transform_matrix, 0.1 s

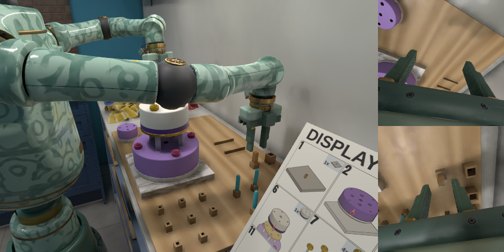R 643 -181 88, 0 0 -100, 100 10 0, 37. L 452 195 193, 5 -18 -98, 94 34 -1, 80. Base. Camera 256 -721 431, 29 87 -40, 95 -32 -1
right matrix: -0.097 0.995 -0.003 0.643 0.995 0.097 -0.001 -0.181 0.000 -0.003 -1.000 0.088; gripper: 0.037
left matrix: -0.333 0.941 0.052 0.452 0.925 0.337 -0.177 0.195 -0.184 -0.011 -0.983 0.193; gripper: 0.080
base: 0.000 0.000 0.000

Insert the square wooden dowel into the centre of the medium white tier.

right matrix: -0.096 0.995 0.003 0.643 0.995 0.096 -0.002 -0.180 -0.002 0.002 -1.000 0.086
left matrix: -0.333 0.941 0.052 0.451 0.925 0.337 -0.177 0.195 -0.184 -0.011 -0.983 0.193
